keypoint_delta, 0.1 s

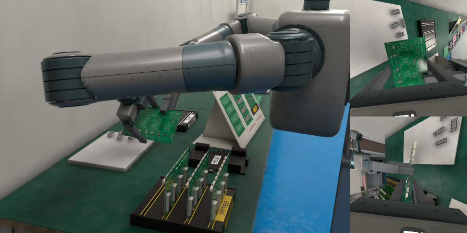R -29 364 1196, -31 71 -64, 32 71 63, 30. L -86 401 1179, 31 71 63, 31 -70 64, 121. Base. Camera 516, 0 30 95, 100 -1 0

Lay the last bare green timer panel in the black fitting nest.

R500499501 L500500500494514487507484514
